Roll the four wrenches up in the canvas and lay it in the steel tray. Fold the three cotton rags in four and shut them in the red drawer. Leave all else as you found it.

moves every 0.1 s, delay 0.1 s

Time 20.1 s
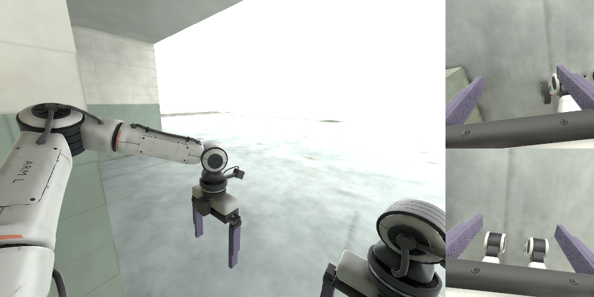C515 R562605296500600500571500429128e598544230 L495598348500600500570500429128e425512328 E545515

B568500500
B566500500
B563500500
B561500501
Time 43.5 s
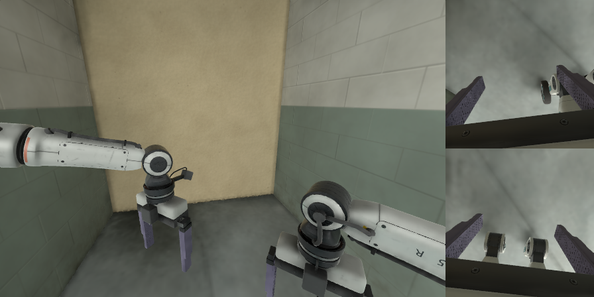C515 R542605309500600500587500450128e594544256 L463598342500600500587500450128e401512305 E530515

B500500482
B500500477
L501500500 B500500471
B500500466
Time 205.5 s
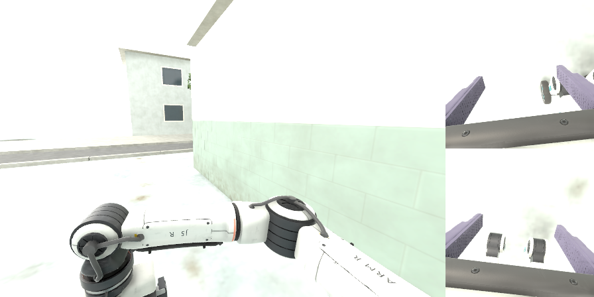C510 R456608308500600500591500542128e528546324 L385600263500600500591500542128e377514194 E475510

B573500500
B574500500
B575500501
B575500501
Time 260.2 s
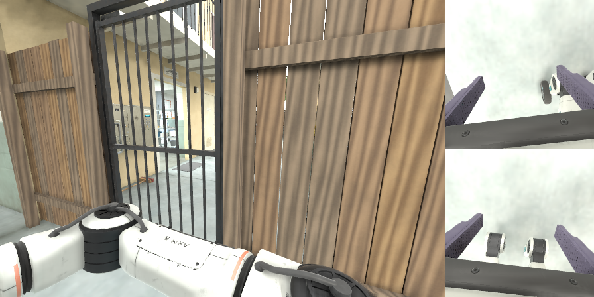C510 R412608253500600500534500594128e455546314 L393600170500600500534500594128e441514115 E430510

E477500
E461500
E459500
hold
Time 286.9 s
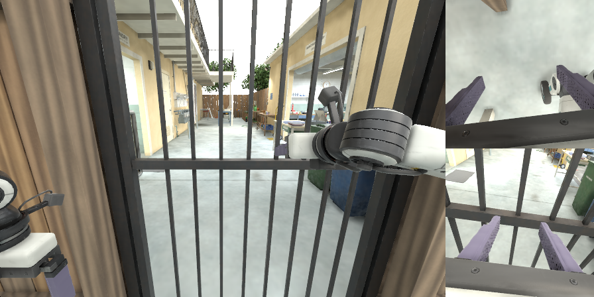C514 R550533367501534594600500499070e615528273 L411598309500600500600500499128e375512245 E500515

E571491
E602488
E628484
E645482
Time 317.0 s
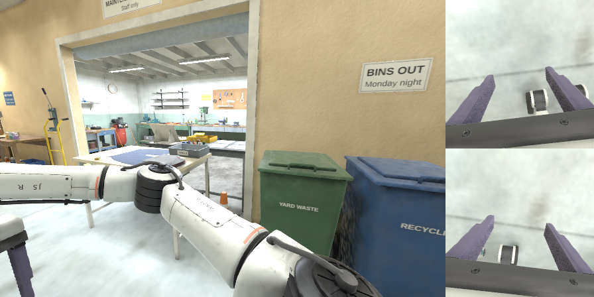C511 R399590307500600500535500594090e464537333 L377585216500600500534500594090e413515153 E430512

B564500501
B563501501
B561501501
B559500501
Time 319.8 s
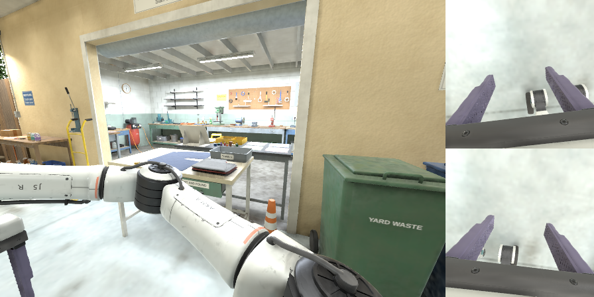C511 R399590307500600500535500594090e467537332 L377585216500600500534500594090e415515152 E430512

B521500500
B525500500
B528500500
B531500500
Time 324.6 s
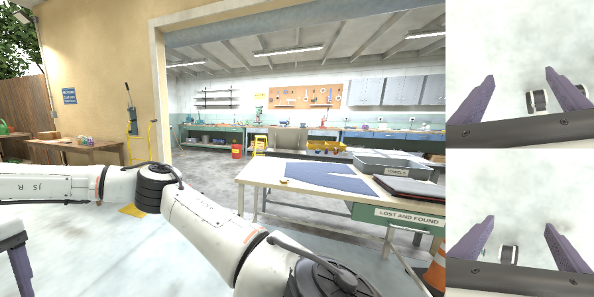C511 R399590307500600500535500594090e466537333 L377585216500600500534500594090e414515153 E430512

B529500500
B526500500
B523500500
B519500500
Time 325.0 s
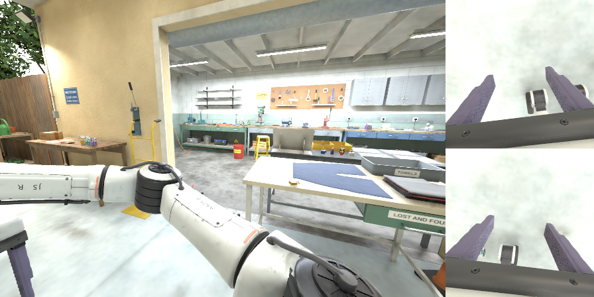C511 R399590307500600500535500594090e467537332 L377585216500600500534500594090e415515152 E430512

B515500500
B511500500
B507500500
hold
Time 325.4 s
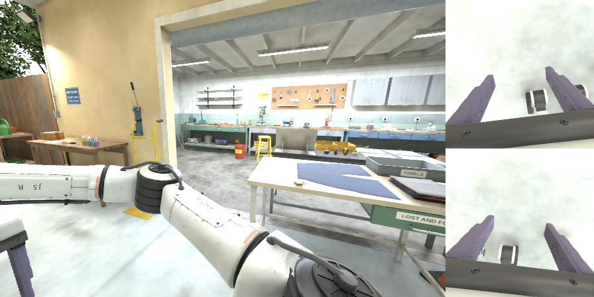C511 R399590307500600500535500594090e468537332 L377585216500600500534500594090e416515152 E430512

hold
hold
E510500
E533500
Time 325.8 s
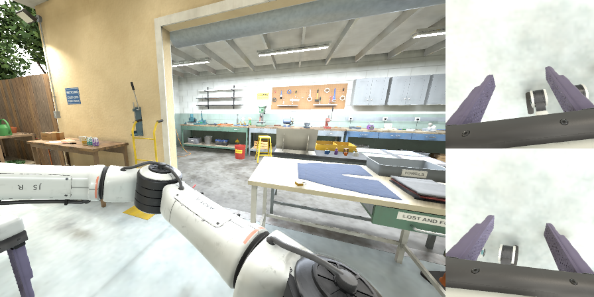C511 R399590307500600500535500594090e468537332 L377585216500600500534500594090e416515152 E430512

E565500
E598500
E624500
E642500
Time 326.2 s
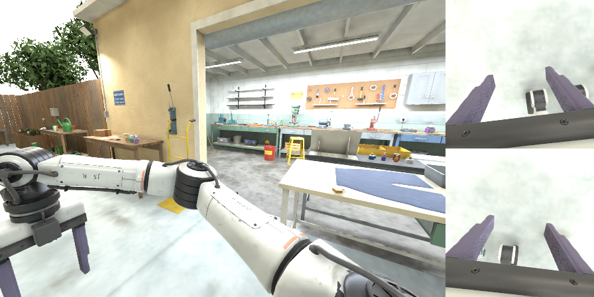C511 R426590333500600500561500580090e500537337 L379585253500600500560500580090e398515180 E447512

E649500
E644500
E627500
E600500
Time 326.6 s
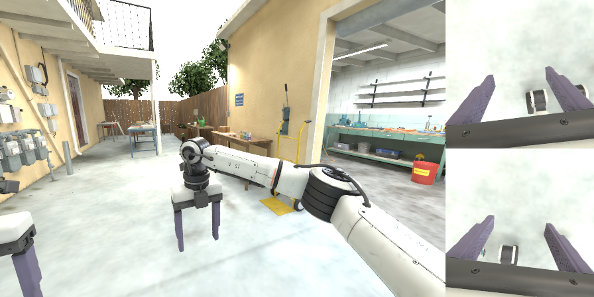C511 R503590356500600500596500528090e565537316 L418585319500600500596500529090e390515249 E483512

E566500
hold
hold
hold
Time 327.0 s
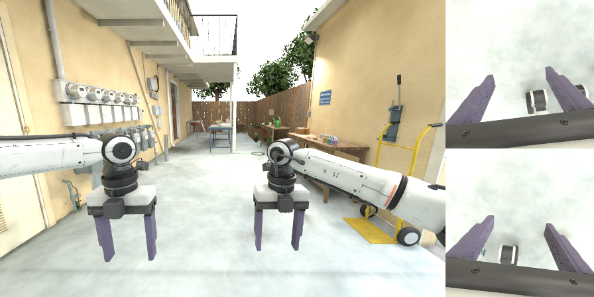C511 R540590350500600500600500500090e588537294 L447585339500600500600500501090e401515280 E500512

hold
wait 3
B501500500
B504500500
B507500500
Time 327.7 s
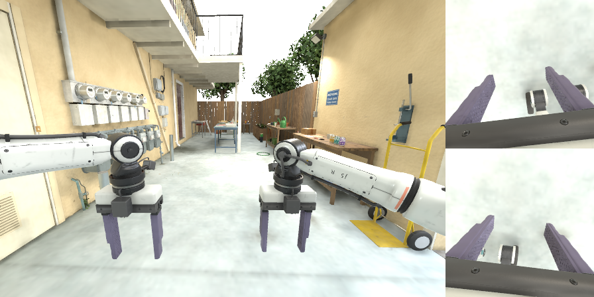C511 R541590349500600500600500499090e588537293 L448585340500600500600500500090e401515281 E500512

B510500500
B514500500
B517500500
B520500500
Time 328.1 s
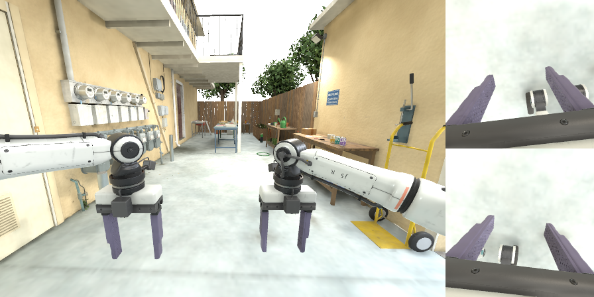C511 R541590349500600500600500499090e588537294 L448585340500600500600500500090e401515282 E500512

B523500500
B527500500
B530500500
B533500500
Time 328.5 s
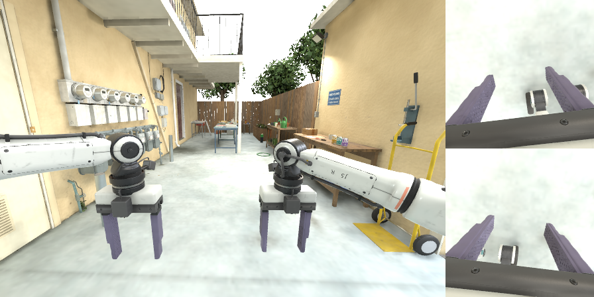C511 R541590349500600500600500499090e588537295 L448585340500600500600500500090e401515283 E500512

B536500500
B539500500
B542500500
B544500500
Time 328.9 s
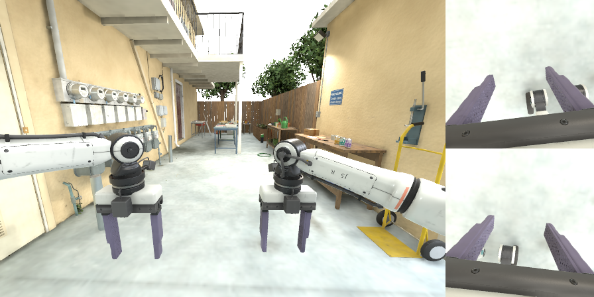C511 R541590349500600500600500499090e588537293 L448585340500600500600500500090e401515281 E500512

B547500500
B550500500
B552500500
B554500500
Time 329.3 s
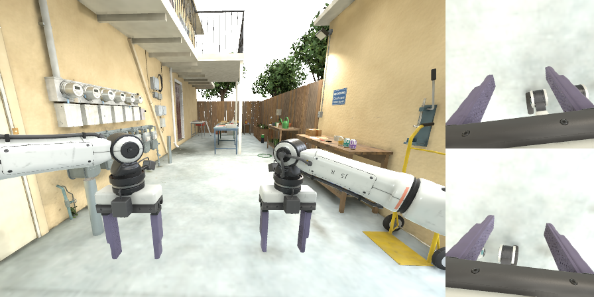C511 R541590349500600500600500499090e588537296 L448585340500600500600500500090e401515284 E500512

B557500500
B559500500
B561500500
B563500500
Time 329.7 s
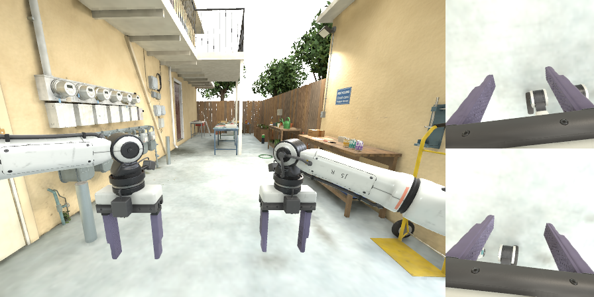C511 R541590349500600500600500499090e588537293 L448585340500600500600500500090e401515281 E500512

B565500500
B567500500
B569500500
B570500500
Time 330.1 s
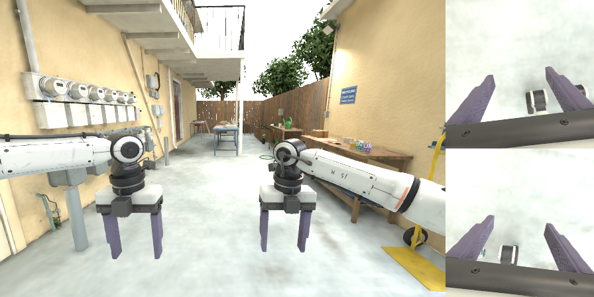C511 R541590349500600500600500499090e588537297 L448585340500600500600500500090e401515285 E500512

B571500500
B572500500
B573500500
B574500500
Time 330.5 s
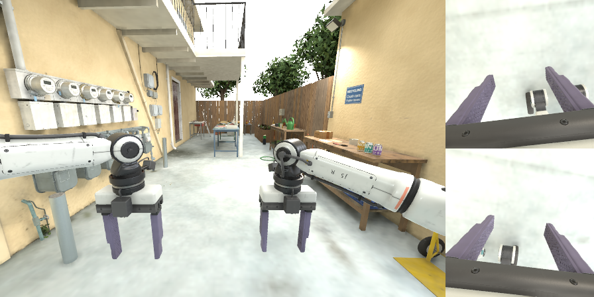C511 R541590349500600500600500499090e588537297 L448585340500600500600500500090e401515285 E500512

B574500500
B575500500
B575500500
B576500500
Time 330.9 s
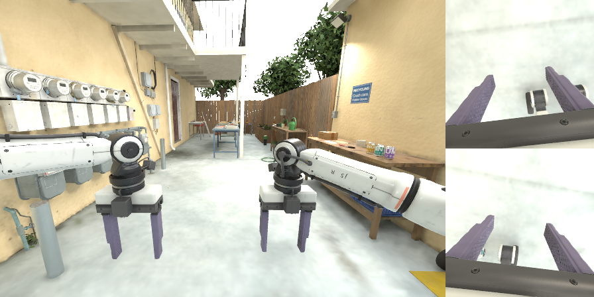C511 R541590349500600500600500499090e588537297 L448585340500600500600500500090e401515285 E500512

B576500500
B576500500
B576500500
B575500500
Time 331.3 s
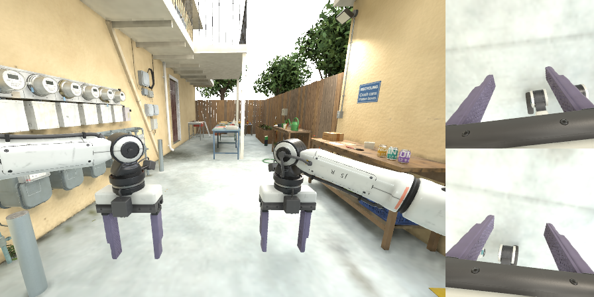C511 R541590349500600500600500499090e588537297 L448585340500600500600500500090e401515285 E500512

B575500500
B574500500
B574500500
B573500500
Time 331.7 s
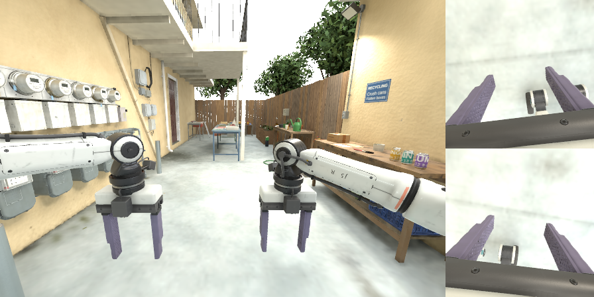C511 R541590349500600500600500499090e588537297 L448585339500600500600500500090e401515285 E500512

B571500500
B570500500
B569500500
B567500500
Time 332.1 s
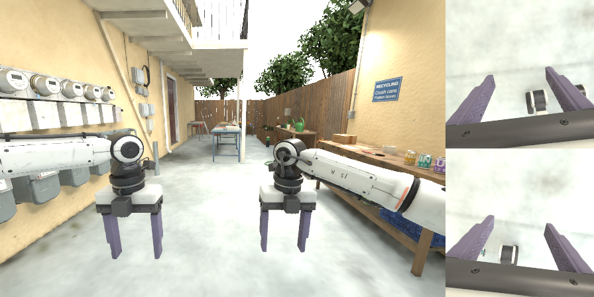C511 R541590349500600500600500499090e588537297 L448585340500600500600500500090e401515285 E500512

B566501500
B564501501
B562500501
B560499500
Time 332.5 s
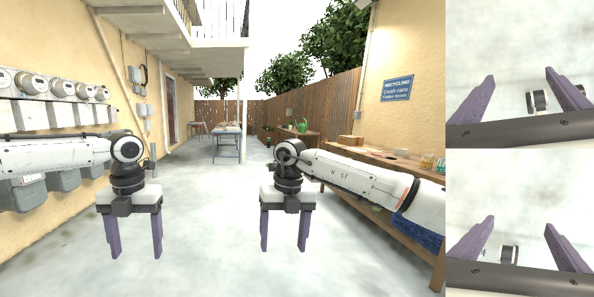C512 R541590349500600500600500499090e588537296 L449585339500600500600500500090e401515284 E500512

B558500499
B556500500
B553500500
B551500500
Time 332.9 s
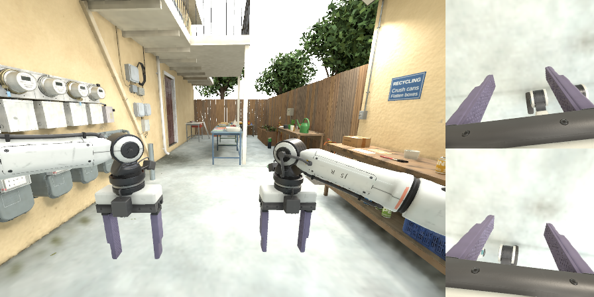C511 R541590349500600500600500499090e588537293 L449585339500600500600500500090e401515281 E500512

B548500500
B546500500
B543500500
B540500500
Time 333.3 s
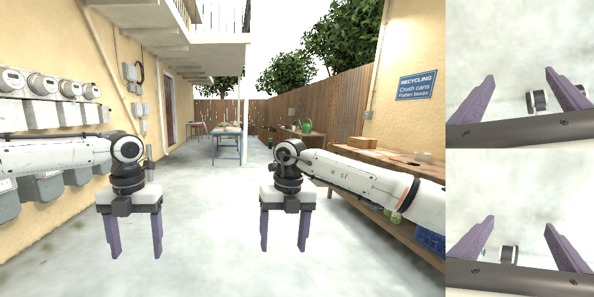C511 R541590349500600500600500499090e588537295 L448585339500600500600500500090e401515283 E500512

B537500500
B534500500
B531500500
B528500500
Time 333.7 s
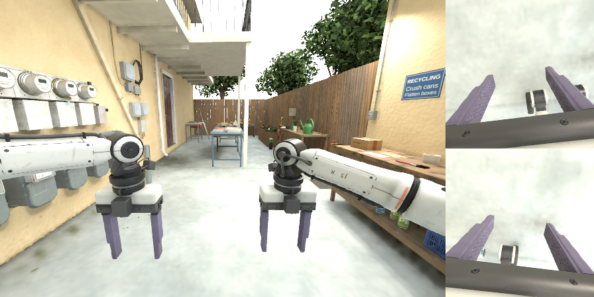C512 R541590349500600500600500499090e588537294 L448585339500600500600500500090e401515282 E500512

B525500500
B522500500
B518500500
B515500500
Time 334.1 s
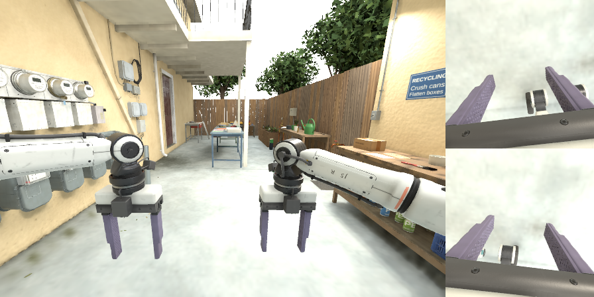C511 R541590349500600500600500499090e588537293 L448585339500600500600500500090e401515281 E500512

B512500500
B509500500
B505500500
hold
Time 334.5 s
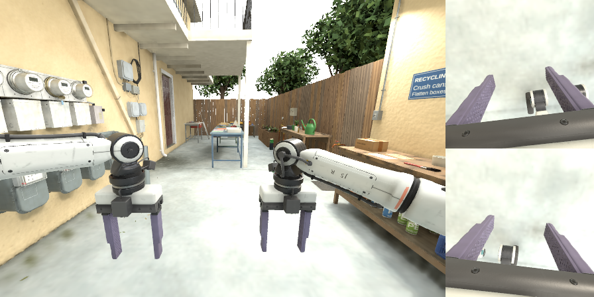C512 R541590349500600500600500499090e588537293 L448585339500600500600500500090e401515281 E500512

B502500500
B505500500
B509500500
B512500500
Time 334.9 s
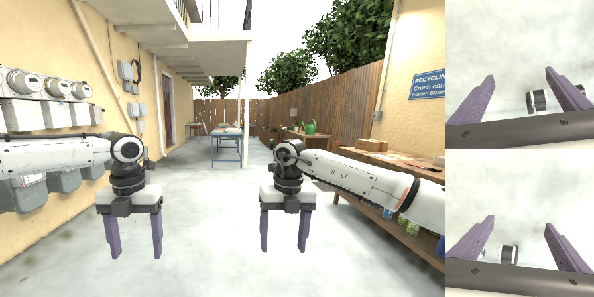C511 R541590349500600500600500499090e588537294 L448585340500600500600500500090e401515281 E500512

B515500500
B519500500
B522500500
B525500500
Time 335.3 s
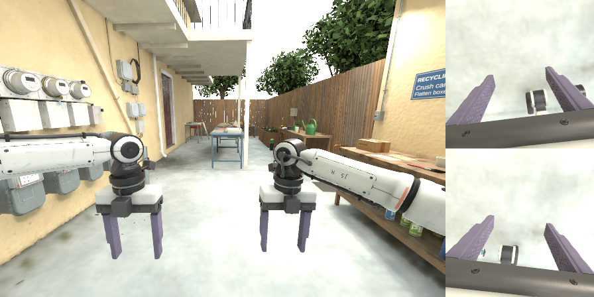C511 R541590349500600500600500499090e588537294 L448585340500600500600500500090e401515282 E500512

B528500500
B532500500
B535500500
B537500500
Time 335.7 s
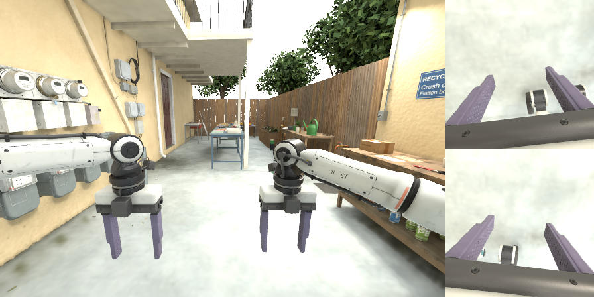C511 R541590349500600500600500499090e588537293 L448585340500600500600500500090e401515281 E500512

B540500500
B543500500
B546500500
B549500500
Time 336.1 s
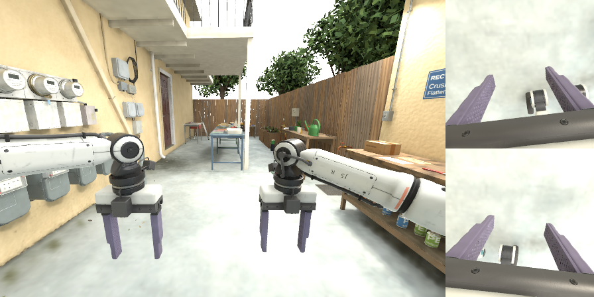C511 R541590349500600500600500499090e588537293 L448585340500600500600500500090e401515281 E500512

B551500500
B553500500
B556500499
B558500499
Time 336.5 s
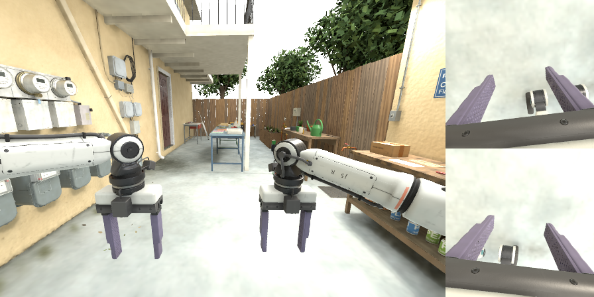C511 R541590349500600500600500499090e588537293 L448585340500600500600500500090e401515281 E500512

B560500500
B562500500
B565500500
B566500500
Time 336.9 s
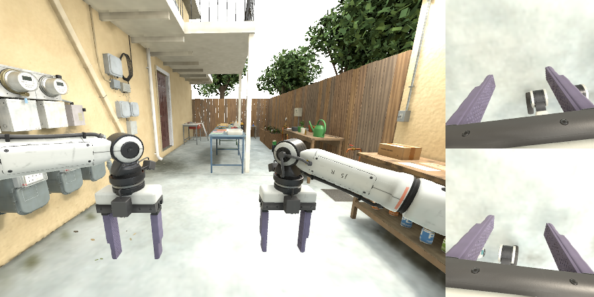C511 R541590349500600500600500499090e588537297 L448585340500600500600500500090e401515284 E500512

B568500500
B569500500
B570500500
B571500500
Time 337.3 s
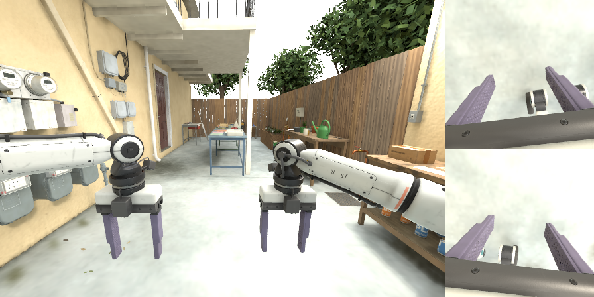C511 R541590349500600500600500499090e588537297 L448585339500600500600500500090e401515285 E500512

B573500500
B574500499
B574500499
B575500500
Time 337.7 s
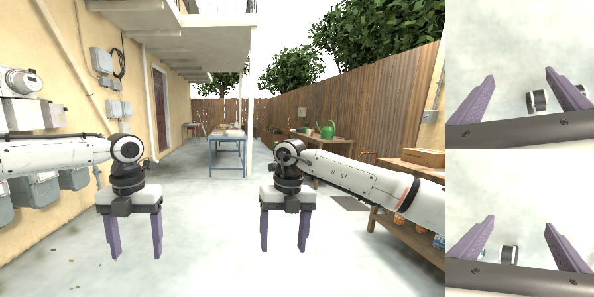C511 R541590349500600500600500499090e588537297 L448585339500600500600500500090e401515285 E500512

B576500500
B576500500
B576500500
B576500500
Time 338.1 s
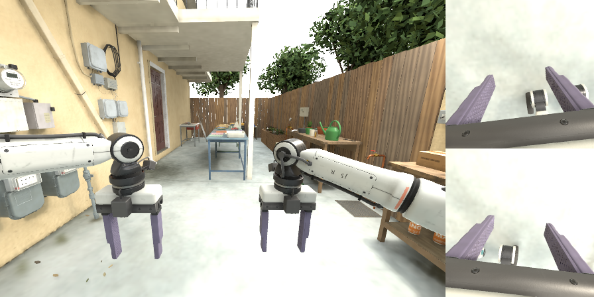C511 R541590349500600500600500499090e588537293 L448585339500600500600500500090e401515281 E500512

B575500500
B575500500
B575500500
B575500499
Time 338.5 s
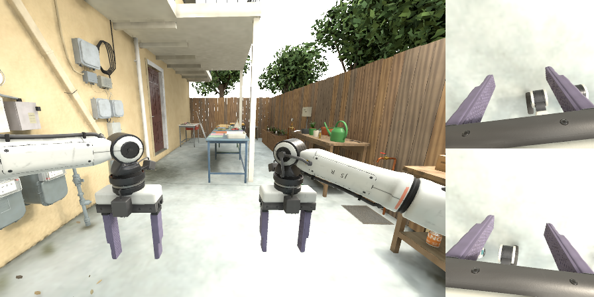C511 R541590349500600500600500499090e588537293 L448585340500600500600500500090e401515281 E500512

B574500499
B573500500
B572500500
B571500500
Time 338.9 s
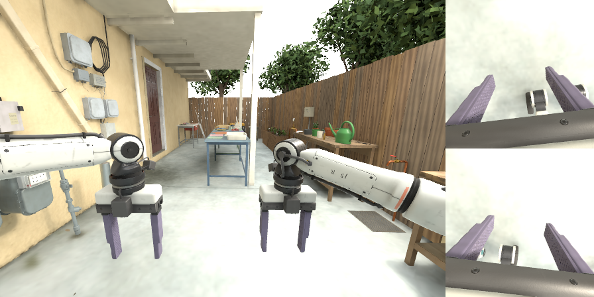C511 R541590349500600500600500499090e588537297 L448585340500600500600500500090e401515285 E500512

B569500500
B568500500
B566500500
B564500500
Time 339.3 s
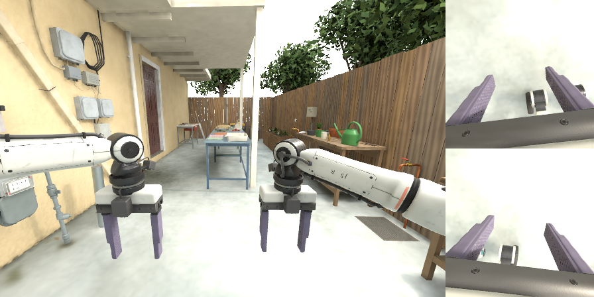C511 R541590349500600500600500499090e588537297 L448585340500600500600500500090e401515284 E500512

B563500500
B561500500
B559500499
B556500499
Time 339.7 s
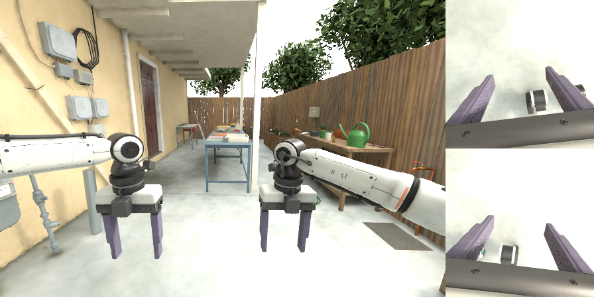C511 R541590349500600500600500499090e588537293 L448585339500600500600500500090e401515281 E500512

B554500500
B552500500
B550500500
B547500500
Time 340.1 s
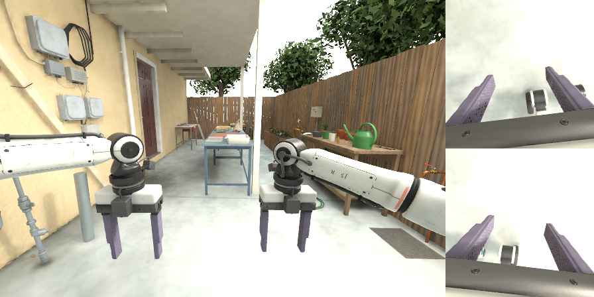C511 R541590349500600500600500499090e588537296 L448585339500600500600500500090e401515283 E500512

B544500500
B541500500
B538500500
B535500500
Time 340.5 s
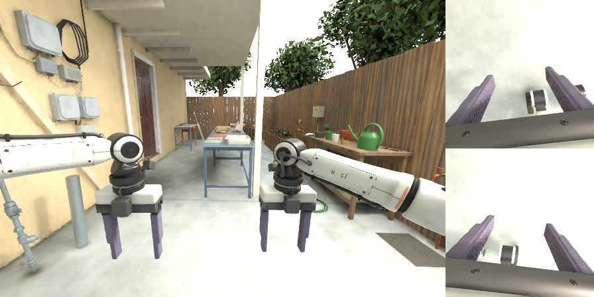C511 R541590349500600500600500499090e588537293 L448585339500600500600500500090e401515281 E500512

B532500500
B529500500
B526500500
B522500500
